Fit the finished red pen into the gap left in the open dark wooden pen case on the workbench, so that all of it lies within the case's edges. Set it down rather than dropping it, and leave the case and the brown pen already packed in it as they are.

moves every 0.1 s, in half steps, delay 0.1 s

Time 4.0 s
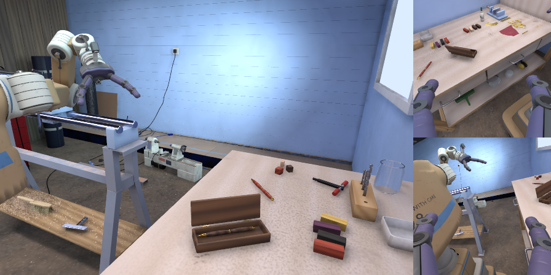C518 R412549301520510597592532478126t500426646i500574647e346565230 L438534426550554432417506444126t500575646i500426647e372541490

R497498499 L497498499
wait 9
R498492501 L496492502e493492499
R498478501e504484503 L496478502e481472498
R496460502e504470505 L496460500e476452496
R496448500e506460504 L497448499e479440497
R497446499e506456504 L497446499e481440498
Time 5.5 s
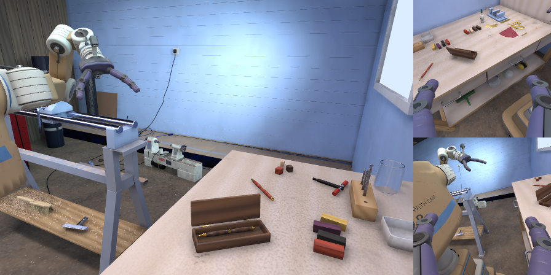C518 R412544301520510597592532478126t500426646i500574647e347561230 L437529426550554432417506444126t500575646i500426647e369536489

R497450499e506458504 L498450501e486446498
R498458501e502460504 L498458501e486454498
R498472501e498466505 L498470501e482464495
L497488499e485480496
hold
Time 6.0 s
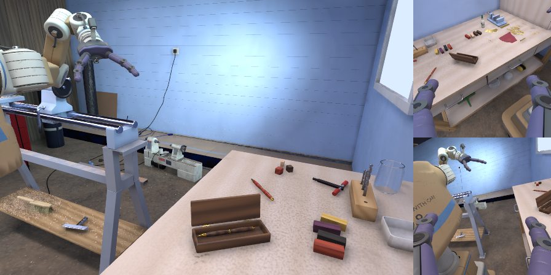C518 R412534301520510597592532478126t500426646i500574647e348551231 L438519426550554432417506444126t500575646i500426647e365523489

hold
hold
hold
hold
L500496500498498501500
L506494499497494504500
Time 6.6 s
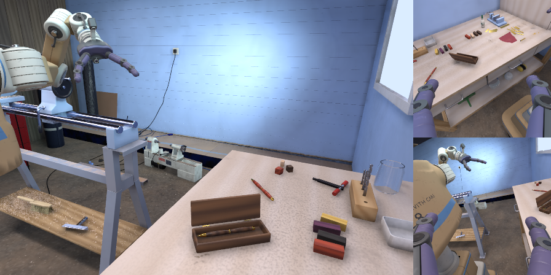C518 R412534301520510597592532478126t500426646i500574647e348551231 L438519426550554432417506444126t500575646i500426647e364522488

L514492498495490507500
L521490497491486509500
L526488494486482513500e513482505
L532486493484478517500e520476504
L540486490480472518500e522476509
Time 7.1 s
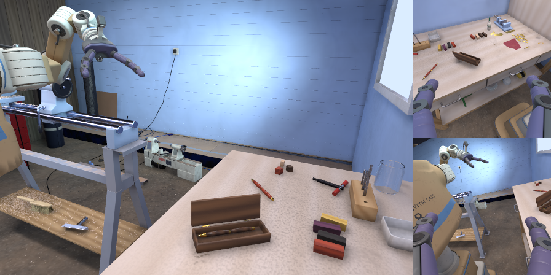C518 R412534301520510597592532478126t500426646i500574647e348551231 L443517425553553434425494435126t500575646i500426647e367519490

L545484487475470521500e529476506
L549482483469466524500e534474506
L555480480464464526500e538472506
L559478476458460527500e544474503
L564480472452458530500e548474503
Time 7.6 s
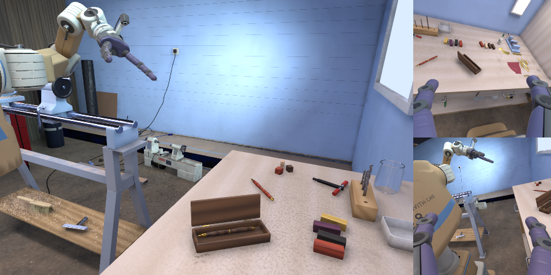C518 R412534301520510597592532478126t500426646i500574647e348551231 L457513421560549437450461422126t500575646i500426647e375512491

L564480467447458532500e552474502
L565482464439458536500e555474498
L566484462432458539500e559482498
L565488460428458539500e562486495
L564490458421456543500e565492493
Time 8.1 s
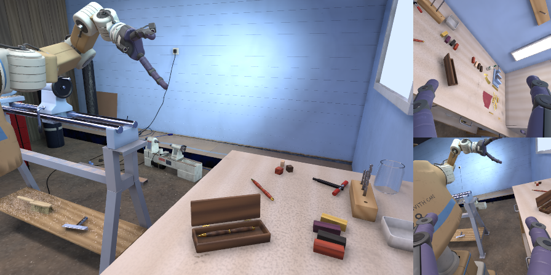C518 R412534301520510597592532478126t500426646i500574647e348551231 L475509412569538438497417445126t500575646i500426647e389506492

L564494458415456545500e566494490
L563500461410458548500e567502488
L561506464406460549500e566504484
L557512471401460552500e565512482
L552520475399460553500e564518480
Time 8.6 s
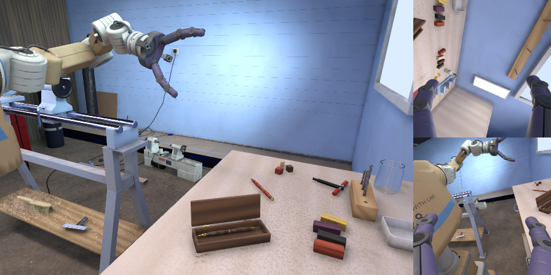C518 R412534301520511597592532478126t500426646i500574647e348551231 L492510402578523442543413524126t500575646i500426647e406505489

L550528480397460554500e563526479
L547536486396458552500e560534478
L544542494395458550500
L536548501398460547500
L530558508400458546500
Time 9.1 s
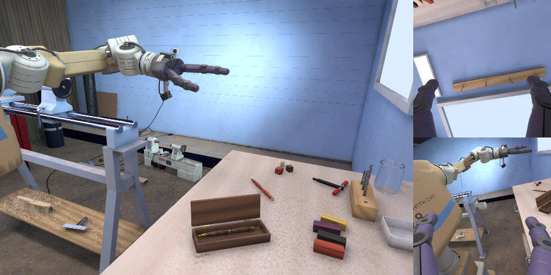C518 R412534301520510597592532478126t500426646i500574647e347551231 L505519399588514456546493589126t500575646i500426647e420511484

L524560513403458542500
L519564516405456539500e536552478
L511566519412458533500e526554481
L504568522419458530500
L499564525425458525500
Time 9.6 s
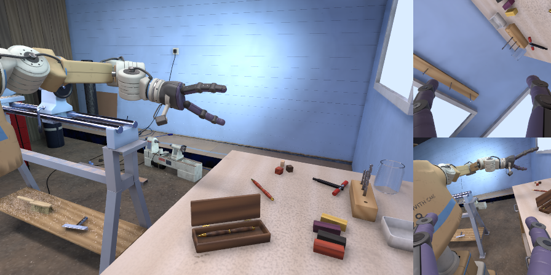C518 R412534301520510597592532478126t500426646i500574647e347551231 L511536404596518477502573568126t500575646i500426647e428522479

L496564524431460522500
L492562524438462519500
L489554523448464516500
L486548522455468513500
L486540518462472509500
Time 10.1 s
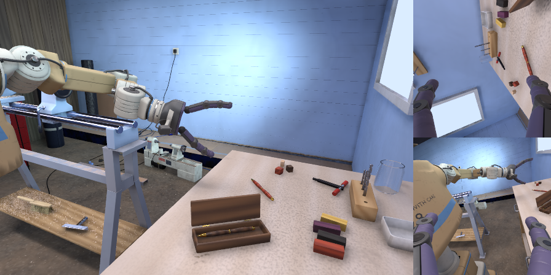C518 R412534301520510597592532478126t500426646i500574647e347551231 L510552410596528497472595515126t500575646i500426647e430532476

L489530514472476507500
L490522511480482505500e506522488
L493516508487488504500e501520493
Le500512496
L496500500e503506496
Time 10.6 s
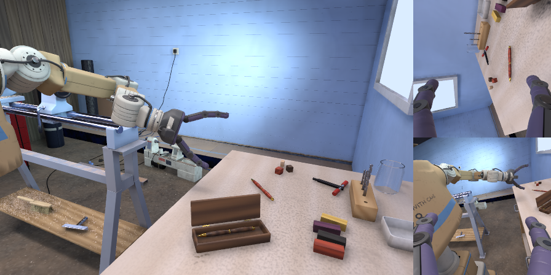C518 R412534301520510597592532478126t500426646i500574647e347551231 L508560414594534506467594490126t500575646i500426647e430536474

Le503504496
hold
hold
L508500503495500503500t500488500i500512500e488546493
L520502504491498504500e469604473
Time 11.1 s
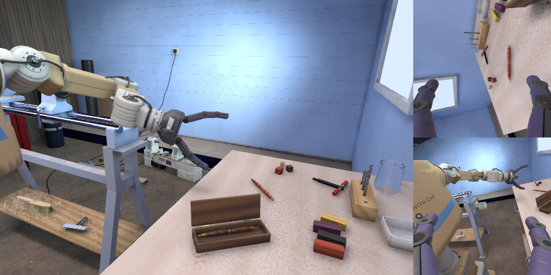C518 R412534301520510597592532478126t500426646i500574647e347551231 L508559413594534506467594490126t500574646i500426647e431537474

L528508513486494509500t500489500i500511500e449664431
L533508522483490510500t500493499i500510499e449674389
L532510529482488513500t500494500i500511500e466632370
L538510528476486516500t500495500i500511500e495588351
L549516532467482523500t500494500i500512500
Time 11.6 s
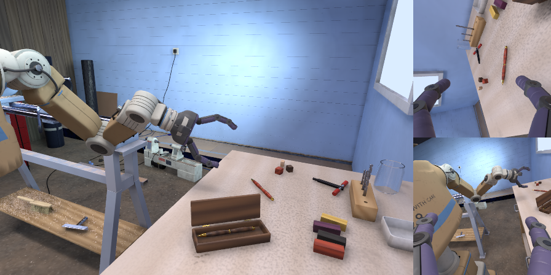C518 R412534301520511597592532478126t500426646i500574647e348551231 L516563417590544506459587475095t500558646i500446647e420572453

L552526530459480531500t500493500i500512496
L551528527456478532500t500492500i500512492
L548528526456478532500t500492500i500514485
L546528527457478532500t500492497i500511487
L546532527456478532500t500492494i500510491
